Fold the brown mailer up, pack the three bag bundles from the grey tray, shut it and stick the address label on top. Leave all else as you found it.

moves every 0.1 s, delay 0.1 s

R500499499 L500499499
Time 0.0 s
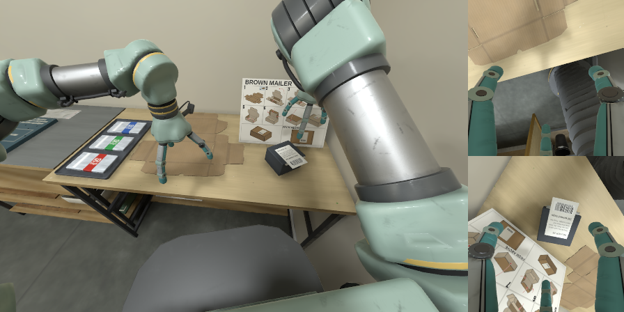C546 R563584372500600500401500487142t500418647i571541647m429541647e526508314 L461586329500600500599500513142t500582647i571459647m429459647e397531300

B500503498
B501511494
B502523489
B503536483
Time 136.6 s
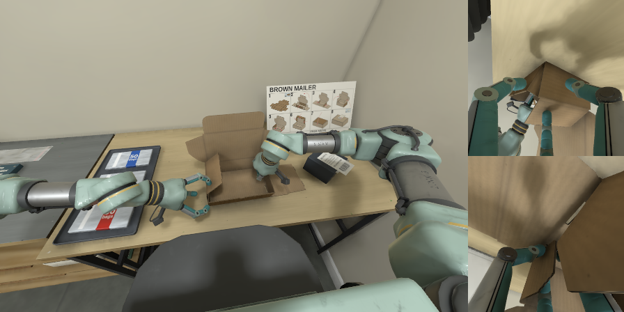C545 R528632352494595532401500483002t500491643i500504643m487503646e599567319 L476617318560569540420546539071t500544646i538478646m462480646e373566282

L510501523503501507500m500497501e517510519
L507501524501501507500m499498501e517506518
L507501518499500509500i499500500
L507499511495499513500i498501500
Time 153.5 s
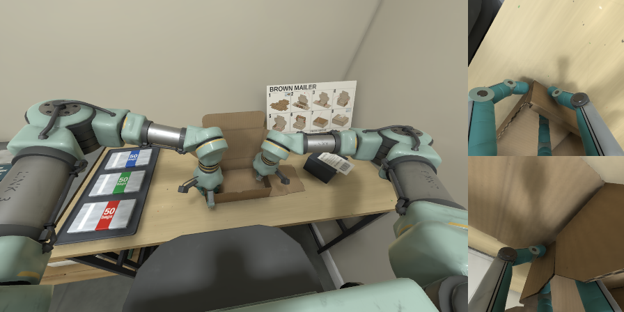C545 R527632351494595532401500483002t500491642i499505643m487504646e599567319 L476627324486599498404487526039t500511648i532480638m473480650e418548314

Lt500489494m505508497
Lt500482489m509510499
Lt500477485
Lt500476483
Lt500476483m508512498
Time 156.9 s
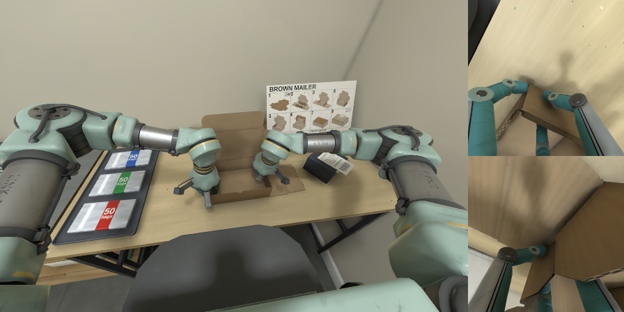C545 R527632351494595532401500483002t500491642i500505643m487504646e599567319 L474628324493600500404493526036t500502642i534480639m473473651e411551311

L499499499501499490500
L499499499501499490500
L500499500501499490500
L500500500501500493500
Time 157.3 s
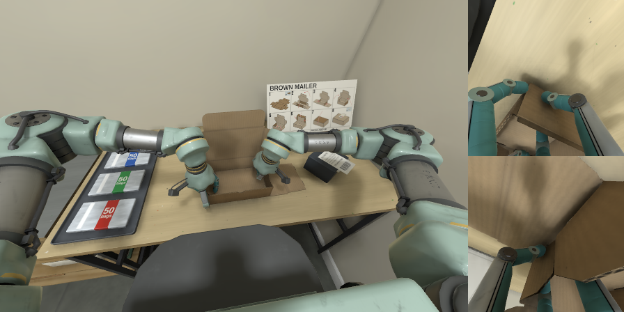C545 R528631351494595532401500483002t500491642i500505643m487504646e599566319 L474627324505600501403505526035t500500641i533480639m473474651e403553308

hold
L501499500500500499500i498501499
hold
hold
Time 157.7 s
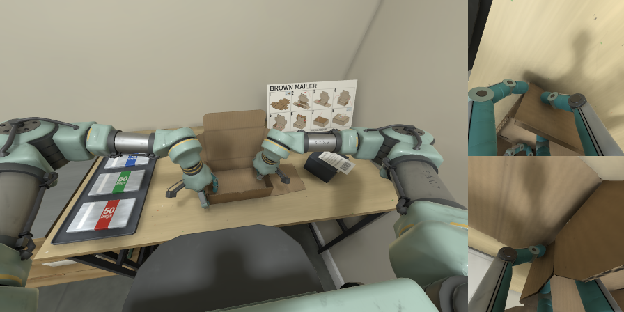C545 R528631351494595532401500483002t500491642i500505643m487504646e599566319 L474627324510599501404510526035t500499641i533480639m474475651e401554307

hold
Lt500488491m510516497
Lt500488490m511516496
hold
hold
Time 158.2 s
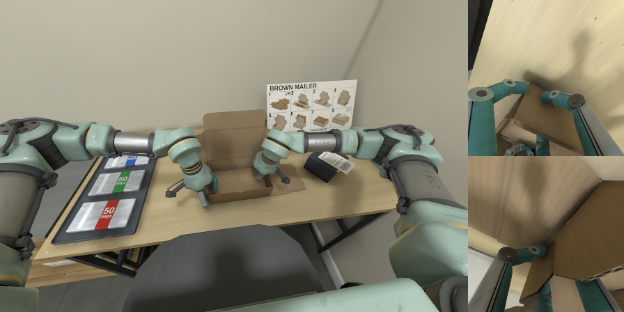C545 R528631351494595532401500483002t500491642i500505643m487504646e599566319 L474627324511599501404510526034t500499640i533480638m474475651e401554307

Lm510516497
hold
hold
hold
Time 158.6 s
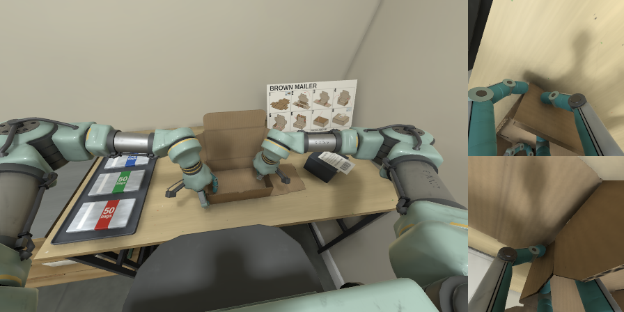C545 R528631351494595532401500483002t500491642i500505643m487504646e599566319 L474627324511599501404510526034t500499640i533480638m475475651e401554307

hold
Lt500514504m487507498
Lt500510502
Lt500510502m487507498
Lt500511502m488507497
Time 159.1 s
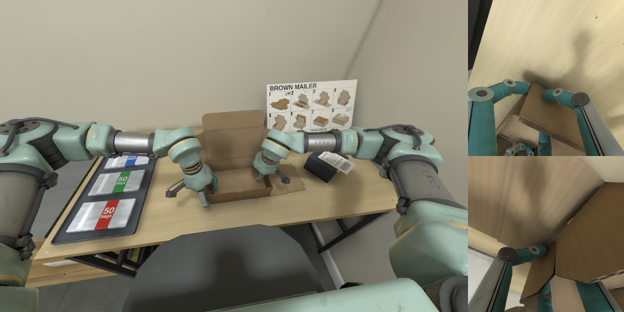C545 R527631351494595532401500483002t500491642i499505643m487504646e599566319 L474627324511599501404510526042t500509643i532481638m465480650e401554307

Lt500509503m494507497
Lt500506504
Lt500501502
Lt500500501
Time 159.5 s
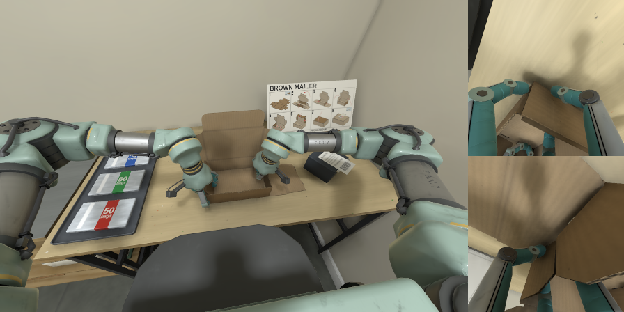C545 R527631351494595532401500483002t500491642i499505643m487504646e599566319 L474627324510599501404510526051t500518646i532481638m457485647e401554307

Lt500500501
Lt500501501
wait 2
L502499500500499504500
L504499500499499508500
L507499500499500511500
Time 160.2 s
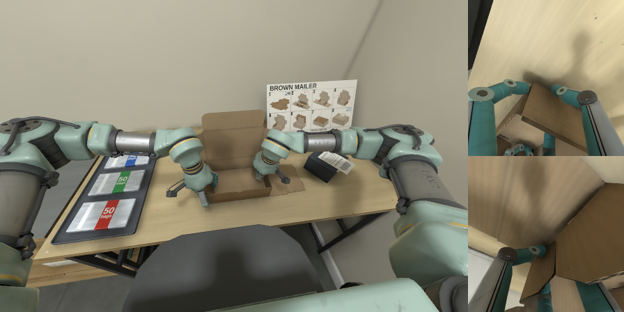C545 R527631351494595532401500483002t500491642i499505643m487504646e599566319 L475627324507600501403506525052t500519647i532481638m457485647e404553308

L507499500498500511500
L507499501498500511500
L507500501498500512500m499503499
L507500501499500512500m498504498
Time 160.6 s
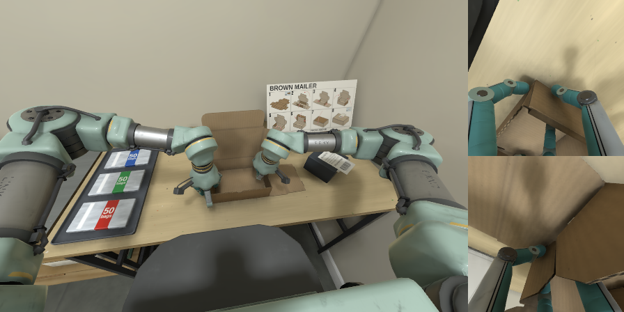C545 R527631351494595532401500483002t500491642i499505643m487504646e599566319 L477627324491600499404492526052t500519647i532481638m456487646e414549312

L507499500499500511500m496504498
Lt500501501m496503498
L502499500500500504500t500502502m496503498
Lt500503503m497504498
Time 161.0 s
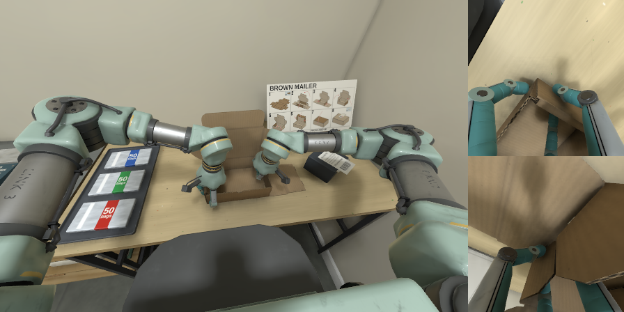C545 R527631351494595532401500483002t500491642i499505643m487504646e599566319 L478627324483599498405484526056t500522649i532481638m452490644e422547315

Lm497504498
Lt500501501m497504497
Lt500481495m508495501
Lt500474488m514494504
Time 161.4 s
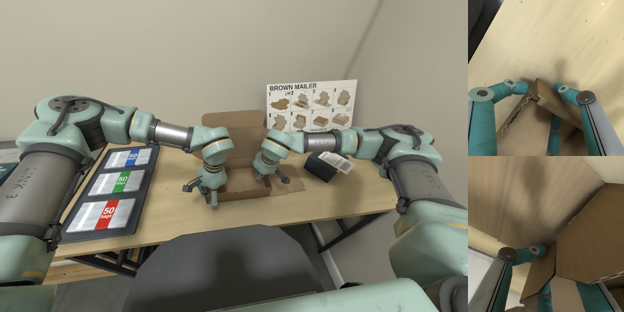C545 R527631351494595532401500483002t500491642i499505643m487504646e599566319 L478627324482598498405483526057t500521651i532481638m450492642e423547315

Lt500474486
Lt500474485m505501503
Lt500476484m497504501
Lt500476483i498502500m496506500
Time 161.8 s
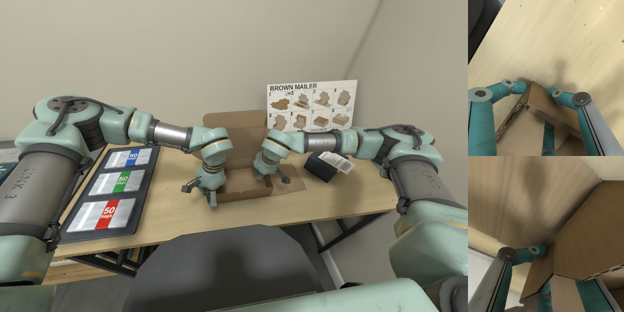C545 R528631351495595532401500483002t500491642i500504643m487503646e600566319 L477627324482598498405483525047t500509646i534478638m459484647e422547315

Lt500476483
hold
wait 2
L503498502500500497500
L501497502501500495500
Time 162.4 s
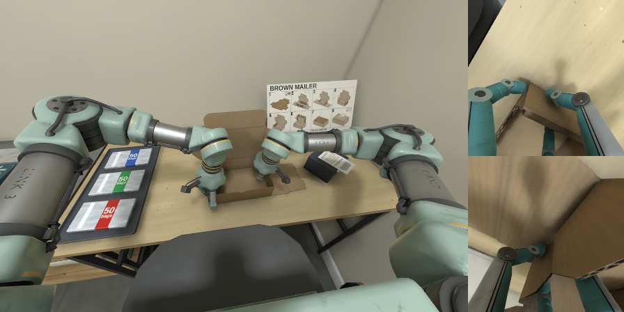C545 R528631352495595532401500483002t500490642i500504643m487503646e600566319 L477627324482598498405483526047t500507644i535478639m456483647e422547315

L499497502501500493500
L497497501501500492500
L497497501501499492500
L496498501501499491500
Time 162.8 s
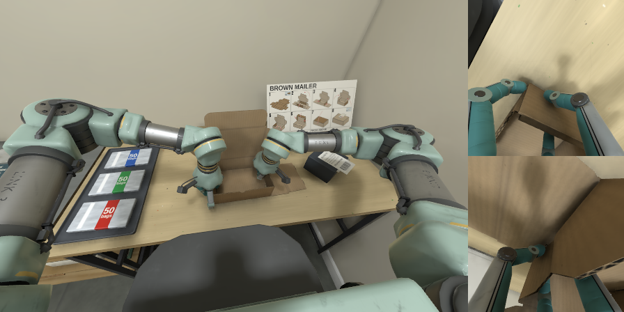C545 R528631351494595532401500483002t500490642i500504643m487503646e599566319 L476626324490599499404491526046t500503642i535478639m455481648e414548313

L496498500501499491500
L496499500501499491500t500485489m501511499
L496499500501499492500
L496499500501499492500t500488491i496502499m502512498
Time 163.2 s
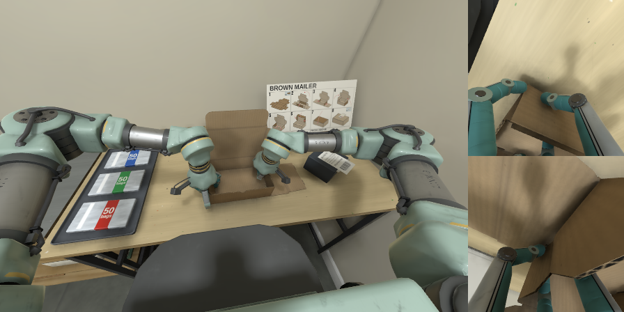C545 R528631351494595532401500483002t500490642i499504643m487503646e599566319 L474626324501600500404501527046t500498639i535479639m455480648e406551309

L497499500t500489492i496501499m503513498
Li497499500
hold
L500499500500498500500
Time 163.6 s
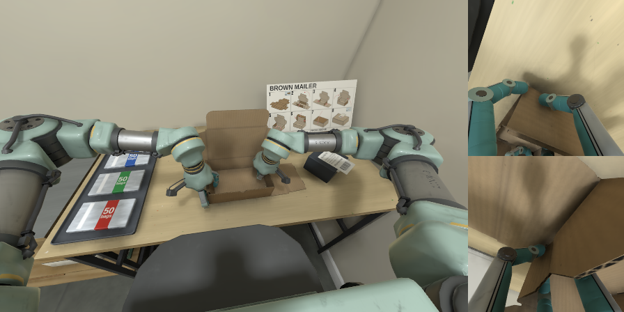C545 R528631351494595532401500483002t500490642i499504643m487503646e599566319 L474626324507600501404506527047t500495638i533479639m454479648e403553308

hold
hold
hold
Lt500510507i507496500m503498499
Lt500517508i510494499m505490497
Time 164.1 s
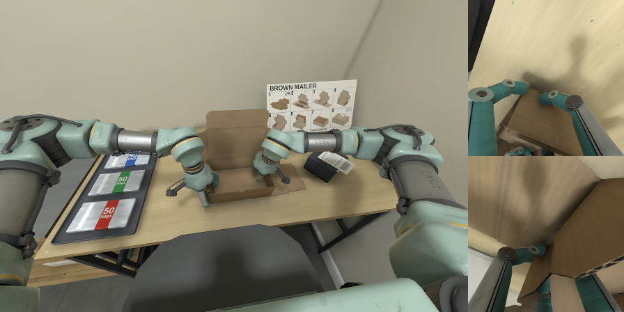C545 R528631351494595532401500483002t500490642i499504643m487503646e599566319 L474626324507600501404506527047t500496639i533479639m454479648e403553308

Lt500514506i511494500m504488497
Lt500511502i504499503m504489497
Lt500511501i498502503m502496498
Lt500511501i496503503m501505501
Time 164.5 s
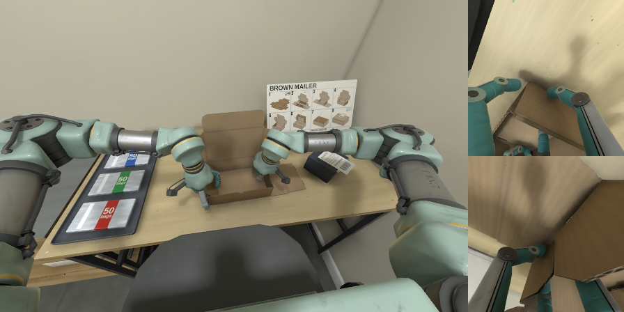C545 R528631351494595532401500483002t500491642i499504643m487503646e599566319 L474626324507600501403506525061t500512646i543474640m458466644e403553308

Lt500515502m499513503
Lt500517502m500514504
Lt500518502m500514503
Lt500518501m500514502
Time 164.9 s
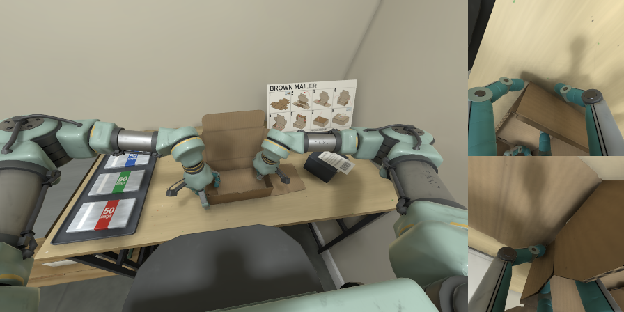C545 R528631351494595532401500483002t500491642i499504643m487503646e599566319 L474626324507600501403506525068t500531648i539476642m457475647e403553308

Lt500513500m499511500
Lt500508500m499505499
Lm499495497
L500498499500500499500t500498498i498502504m507496498
